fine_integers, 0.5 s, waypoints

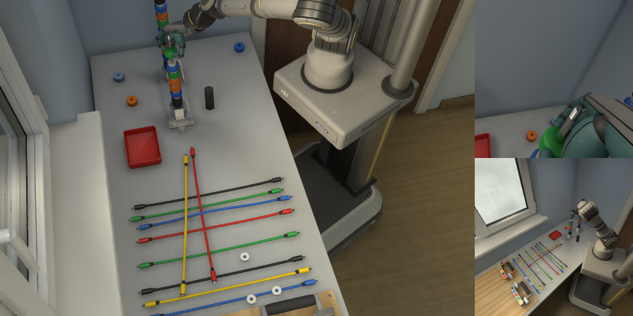R 397 -291 275, 39 11 -92, 27 -96 0, 16, tips 14 18 90, 14 58 92, 6 37 56. Base. Camera 915 683 1344, -35 -45 -82, -79 61 0
39715,-29059,27466,-29896,-4081,-6272,1648,1361,1807,9021,1428,5760,9204,556,3671,5641,0,0,0

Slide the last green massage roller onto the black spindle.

39662,-29027,24873,-29918,-4083,-6247,1906,1362,1597,9055,1409,5985,9204,556,3671,5653,3,12,1
